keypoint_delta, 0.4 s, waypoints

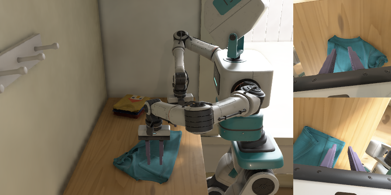R 145 823 1503, 0 100 0, 100 0 8, 40. L 3 802 1140, -1 100 0, -100 -1 5, 40. Base. Camera 887, -2 40 92, 100 4 0

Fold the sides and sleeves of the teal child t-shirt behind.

R502503500501500515499500484 L550523486503501510501501490 B500500500
